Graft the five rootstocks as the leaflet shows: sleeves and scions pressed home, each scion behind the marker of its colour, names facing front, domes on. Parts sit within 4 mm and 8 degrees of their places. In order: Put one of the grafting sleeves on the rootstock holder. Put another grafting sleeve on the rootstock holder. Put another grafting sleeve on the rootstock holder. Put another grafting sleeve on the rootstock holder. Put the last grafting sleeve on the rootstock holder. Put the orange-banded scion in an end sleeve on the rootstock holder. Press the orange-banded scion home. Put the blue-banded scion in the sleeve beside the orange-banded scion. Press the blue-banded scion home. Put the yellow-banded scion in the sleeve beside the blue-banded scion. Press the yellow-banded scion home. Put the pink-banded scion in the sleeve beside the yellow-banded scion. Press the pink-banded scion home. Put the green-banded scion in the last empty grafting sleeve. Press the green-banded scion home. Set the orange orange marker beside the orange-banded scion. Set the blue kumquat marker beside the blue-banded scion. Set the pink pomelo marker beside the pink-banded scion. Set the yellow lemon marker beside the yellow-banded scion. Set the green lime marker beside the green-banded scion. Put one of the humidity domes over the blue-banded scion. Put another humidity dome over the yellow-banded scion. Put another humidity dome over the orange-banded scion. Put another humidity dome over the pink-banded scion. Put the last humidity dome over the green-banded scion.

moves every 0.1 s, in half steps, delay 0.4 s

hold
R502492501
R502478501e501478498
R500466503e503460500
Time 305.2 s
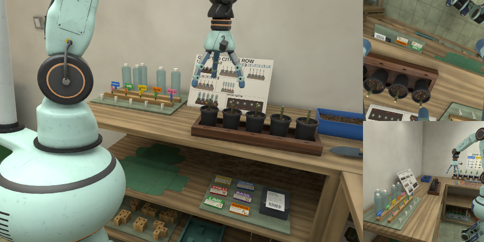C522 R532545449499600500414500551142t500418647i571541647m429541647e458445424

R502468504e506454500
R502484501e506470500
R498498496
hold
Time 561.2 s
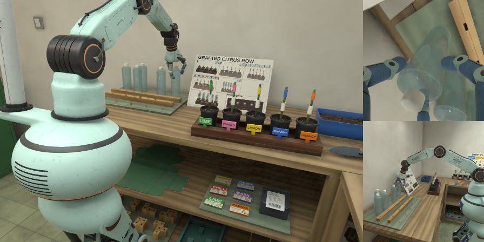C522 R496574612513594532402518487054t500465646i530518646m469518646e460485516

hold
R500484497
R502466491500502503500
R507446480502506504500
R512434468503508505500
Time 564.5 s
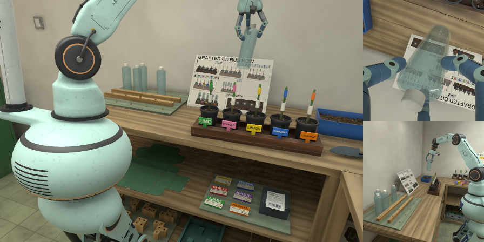C522 R577513516521596520420505560054t500465646i531517646m469518646e486458467

R566530433495510493500
R557542443495508493500
R540550460497504495500i489494497m510493497
R521554479498504496500
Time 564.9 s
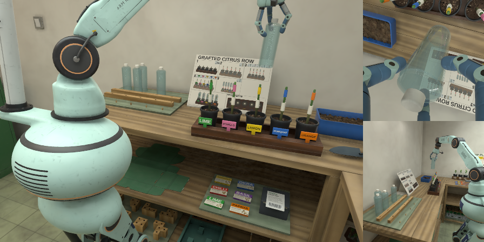C522 R593510499528595514426512566054t500465646i531517646m469518646e496465463

R508560491
R501564498
R500566500
R500568500
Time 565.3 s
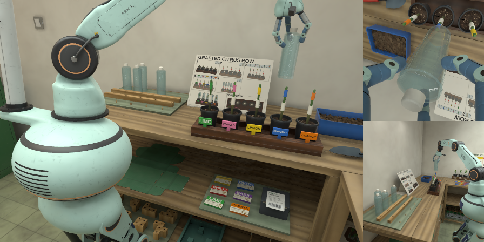C522 R604520489532594510430516569054t500465646i531517646m469518646e500470460

R502568501
R500566500
R500564500
R499558502
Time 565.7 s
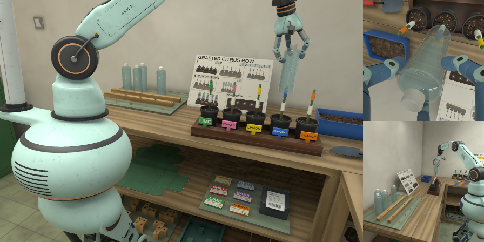C522 R605534488533594510431517570054t500465646i530518646m469518646e500470460

R499546502
R500534500
R500516500
hold
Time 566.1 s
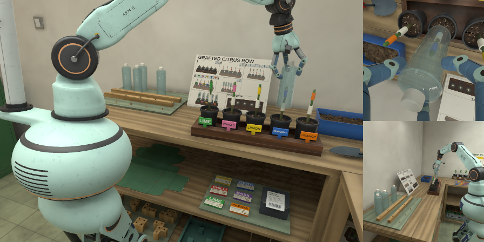C522 R605549488533594510431517570054t500465646i530518646m469518646e502472461

R500500500
hold
hold
R500504497
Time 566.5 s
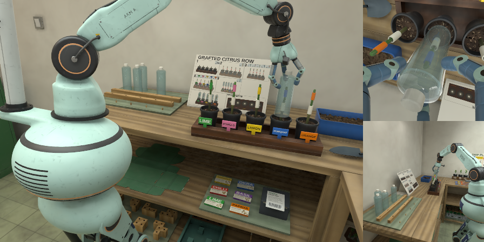C522 R604555488533594510431517570054t500465646i530518646m469518646e503473462

R500508497
R501512498
R500512500
R500512500
R500510500
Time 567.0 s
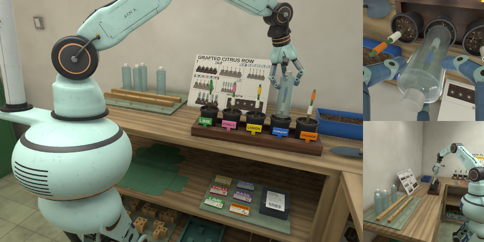C522 R605556488533594510431517570054t500465646i530518646m469518646e503473461

R500510500
R500510500
R500512500
R500512500
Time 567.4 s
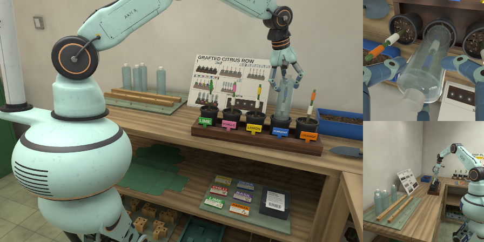C522 R605558488533594510431517570054t500465646i530518646m469518646e504474462

hold
hold
Rt500507498i492495497m510495497
R500502500t500503499i496498499m504498499
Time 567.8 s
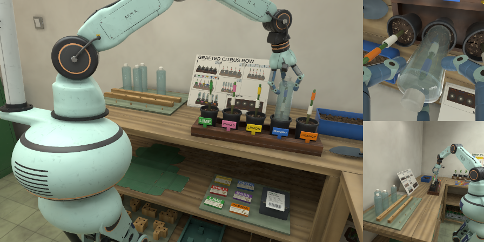C522 R605561488533594510431517570054t500465646i530518646m469517646e504475462

Rt500499500i501500500m499500500
Rt500497500i502501500m498501500
R500502500t500496500i504502500m496502500
Rm497502500
Rm499501500
Rt500499500m500501500
Rt500496500i504502500m497502500
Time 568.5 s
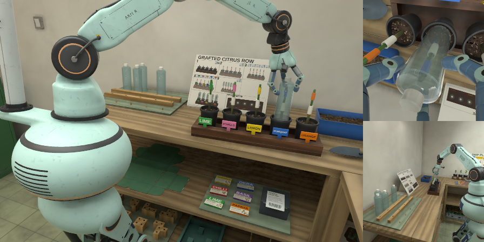C522 R605561488533594509431517570059t500462646i532518646m467518646e504475462

R498488499t500494500i505503500m495503500
R496472499
R490454502498498499500
R482440506498496499500
R469432518500494500500
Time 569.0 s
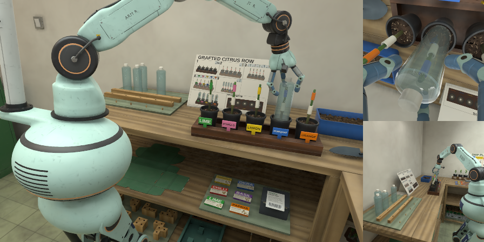C522 R604560488533594510431517570069t500457646i537521646m463521646e504475462

R456432533499492502500
R443444548499490502500
R434456562499488502500
R430470569497486503500
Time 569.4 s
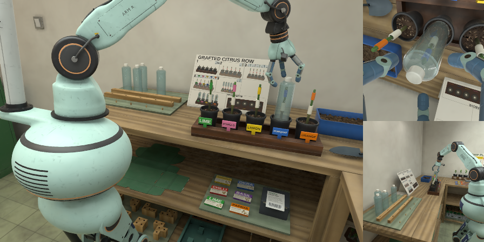C522 R600548489533594510429518568075t500454646i539522646m460522646e498468462

R426480574497486503500
R428490575499486502500
R429496576499484502500
R429500579499482502500
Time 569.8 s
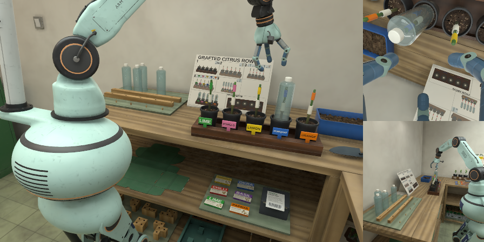C522 R586538502532594512423518561075t500454646i539522646m460522646e488459465

R429504579499482502500
R429504576499482502500
R428506578499482502500
R428506578499482502500
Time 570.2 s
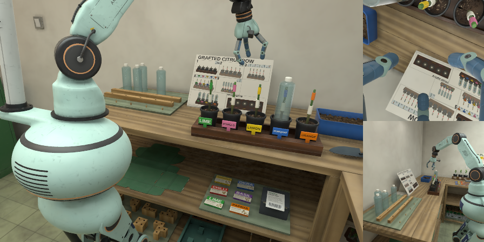C522 R570537518530594514416519551075t500454646i539522646m460522646e478454470

R429508579499480502500
R429508576500480503500
R428506578500480503500
R428502575500480503500
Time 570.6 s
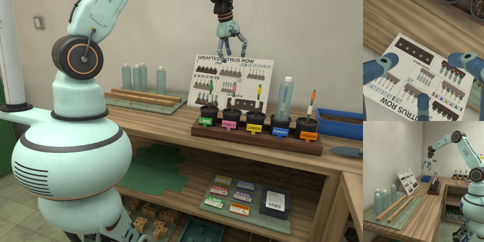C522 R554538535527595516410519539075t500454646i539522646m460522646e472452475

R428502575502480501500
R427502572502480501500
R424500572502480501500
R424500572502480501500
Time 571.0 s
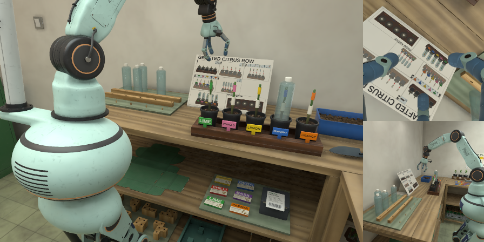C522 R538539552524595519405518525075t500454646i539522646m460522646e466452480

R424502572502480501500
R423502574502480501500
R423502574502482501500
R424506572503482503500
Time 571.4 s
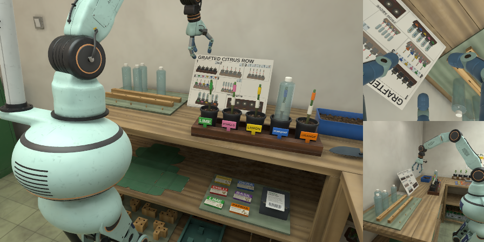C522 R522539567520595523402518511075t500454646i539522646m460522646e461453486

R424512572504482501500
R426518574503482500500
R429522573503484500500
R433528572504486501500
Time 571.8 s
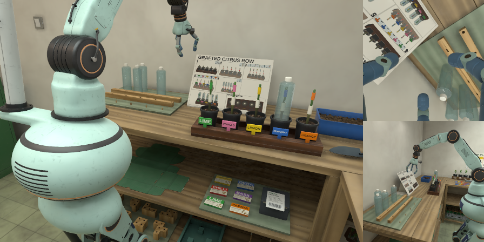C522 R505540583516595526402517497075t500454646i539522646m460522646e457456493

R433534572504486501500
R438540568503486503500
R445546564502488501500
R457546553503492500500
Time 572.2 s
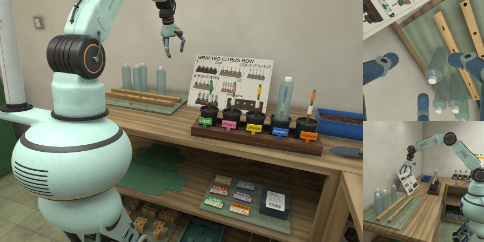C522 R489545599513595530403518486075t500454646i539522646m460522646e453463502

R468544541503494500500
R482538527503496500500
R491530516503496500500
R498516506
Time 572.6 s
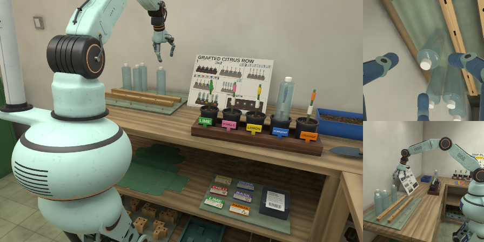C522 R477554613510594532404517477075t500454646i539522646m460522646e450473512

hold
hold
hold
R502512504t500501500i499500500m501500500
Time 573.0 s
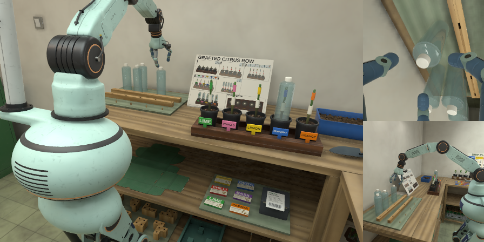C522 R474560617509594533405518475075t500454646i539522646m460522646e449478515

R502524507t500503500i496498500m505498500
R502540510t500500501i500500501m500500501
R502548510t500504500i495497500m505497500
R502550510t500499500i501501500m499501500
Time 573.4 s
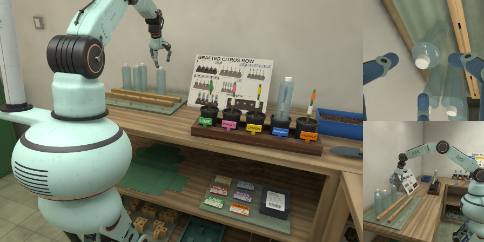C522 R474561617509594533405518475075t500455646i539522646m460522646e450478515

R502546510
R502538507t500499500
R502532504
R500522503i501500500
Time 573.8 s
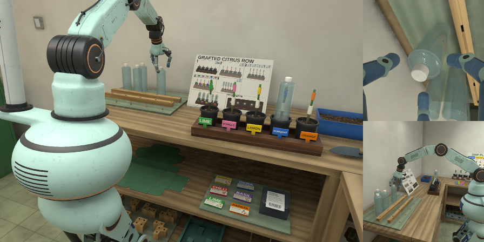C522 R475571619509594533405518475068t500457647i536521646m464521646e450484518

R500516500
R500506500
R500502500
Rt500505500i496498500m504497500
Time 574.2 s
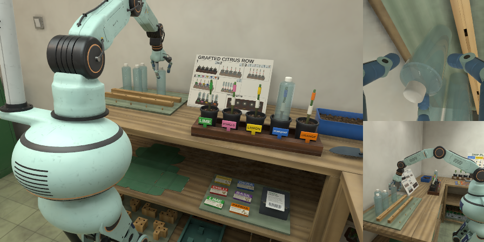C522 R475578620509594533405518475072t500456647i538522646m462522646e451488521

hold
Rt500505500i496498500
Rt500505500i496498500m504498500
Rt500505500i496498500m504498500
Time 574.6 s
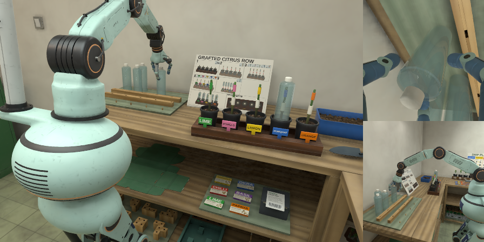C522 R475579620509594533405518475071t500457647i538522646m462522646e451489521

Rt500505500i496498500m504498500
Rt500505500i496497500m504498500
Rt500501500i499499500m501500500
Rt500504499i495497499m505497499
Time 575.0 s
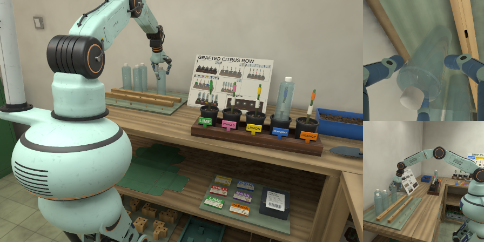C522 R475579620509594533405518475059t500464647i533519646m467519646e451489521

Rt500507497i491495497m509494497
Rt500509497i488493496m512493496
R500494500
R500486500
R500478500m510494497
R500472500
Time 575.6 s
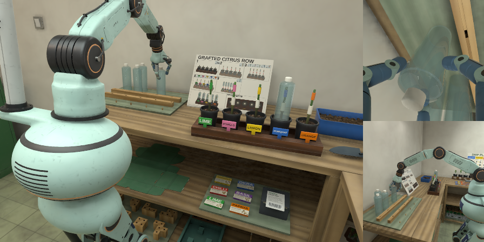C522 R475579620509594533405518475054t500466646i531518646m469518646e451489521

R500472500
R500476500
R500486500
hold
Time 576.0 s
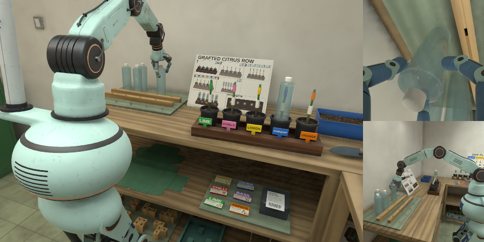C522 R475575620509594533405518475054t500467646i531518646m470518646e451487520

hold
R503484497
R508468491500502500500
R520452477499506502500
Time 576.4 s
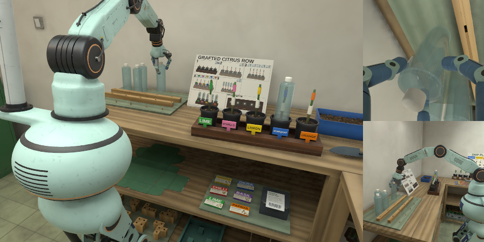C522 R475571620509594533405518475054t500467646i531518646m470518646e450486519

R530444462499508502500
R543438447499508502500
R553436435499512502500
R557438431497514500500
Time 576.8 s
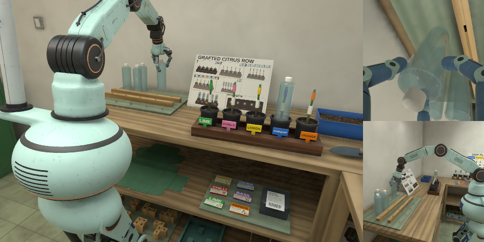C522 R477565618509594533404517477054t500467646i531518646m470518646e451481517

R559442429497514500500
R561448429496516502500
R563450427496516502500
R563452424497516500500
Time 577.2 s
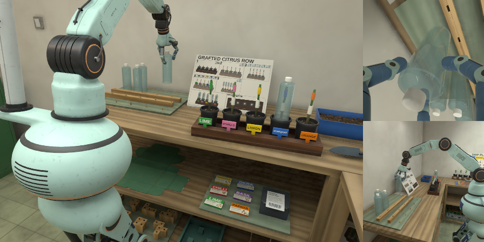C522 R488552605511594532402517485054t500467646i531518646m469518646e454468506

R565454421497518500500
R564460423497520500500
R565464421497520500500
R566466420497520500500
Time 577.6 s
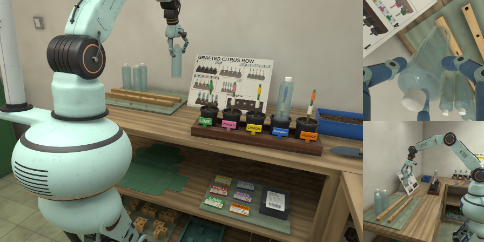C522 R502540589514595529401516497054t500467646i531518646m469518646e457458495

R568468418497520500500
R565470421497520500500
R566470420498520499500
R568466421498520499500
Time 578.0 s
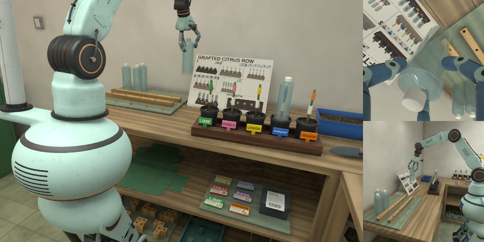C522 R516532572518595525402515511054t500467646i531518646m469518646e459452485

R566466420498520499500
R565464421498520499500
R565462421498520499500
R564462423498520499500
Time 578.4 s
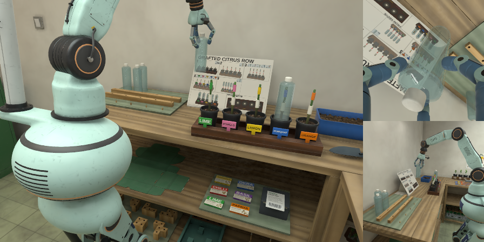C522 R531525554521595522405515526054t500467646i531518646m469518646e461448477

R565462421498520499500
R567466423500518497500
R566470420501518498500
R568476418500518500500
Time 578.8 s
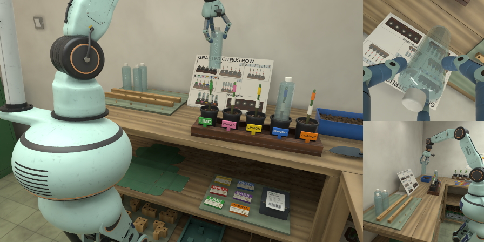C522 R546517537525595518410516540054t500467646i531518646m469518646e464446471

R569486417498516499500
R569498417500514497500
R568510418500514497500
R563526427500512497500
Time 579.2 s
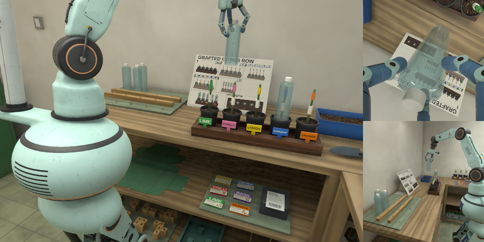C522 R561511519527595515416516552054t500467646i531518646m469518646e469447466

R554538438500510497500
R536548455498508499500
R521552473498506499500
R510562488
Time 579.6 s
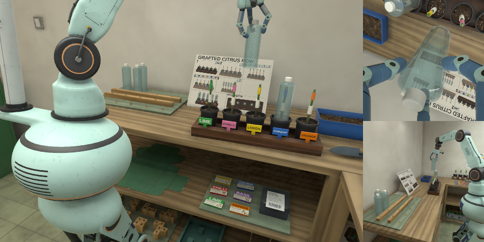C522 R576513502530595513422516560054t500467646i531518646m469518646e477450462

R504566498
R502568501
R500568500
R499568502
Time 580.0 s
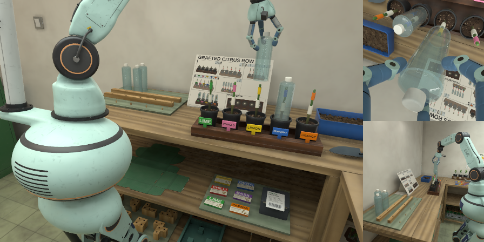C522 R582525495531595511425517563054t500467646i531518646m469518646e481452461

R499566502
R500564500
R500560500
R500548500
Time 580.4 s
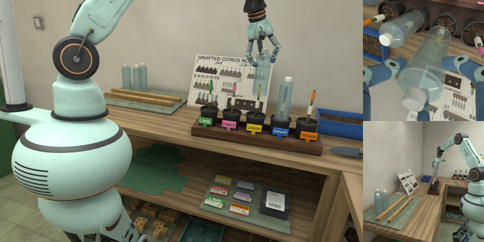C522 R582539495531594511425517563054t500467646i531518646m469518646e484455462

R500534500
R500516500
hold
hold
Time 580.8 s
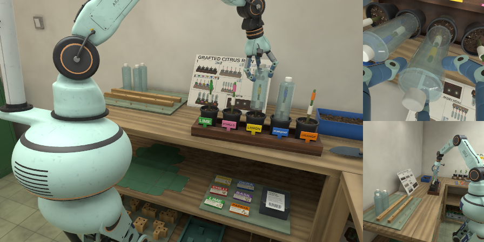C522 R582552495531595511425517563054t500467646i531518646m469518646e487458464

hold
R499502502
R499508502
R499510502
R499510502
R499512502
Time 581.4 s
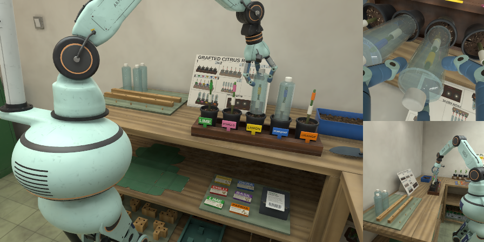C522 R582555495531594511425517563054t500467646i531518646m469518646e488458464

R500512500
R500512500
R500510500
R500510500
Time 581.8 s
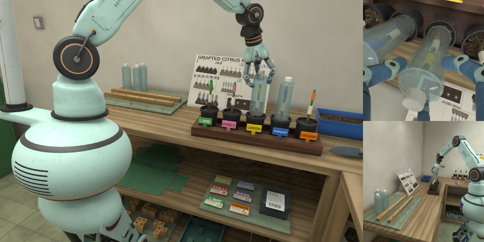C522 R581557496531594511425517563054t500467646i531518646m469518646e488459464

R500510500
R500508500
R500504500
hold
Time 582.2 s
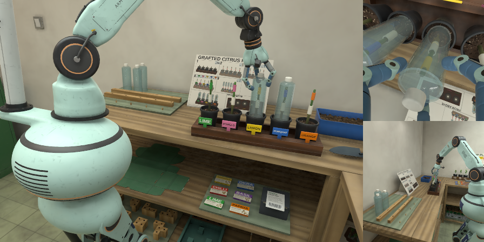C522 R581559496531594511425517563054t500467646i531518646m469518646e489460465

hold
Rt500504499i494497499m506497499
Rt500501500i499500500m501500500
Rt500498500i502501500m498501500
Rt500496500i504502500m497502500
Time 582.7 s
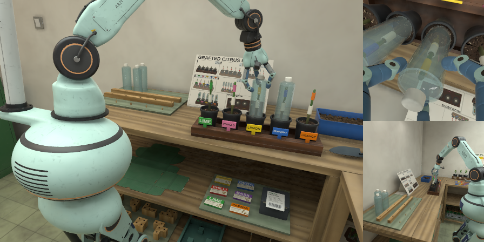C522 R581560496531594511425517563055t500465646i531518646m469518646e489460465

Rm497502500
hold
Rt500499500i501500500
hold
R500494500t500493500i505503500m495503500
R498480499
R493460499
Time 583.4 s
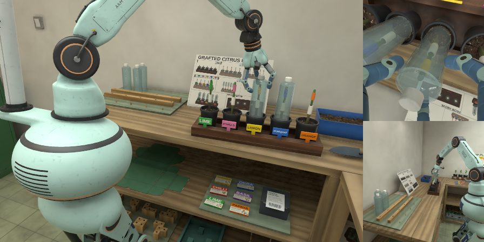C522 R581561496531594511425517563062t500462646i534520646m466520646e489460465

R485442503500496500500
R473434513502492501500t500498500i502501500m498501500
R457432526502490501500
R442438540500488503500
R431448552500486503500
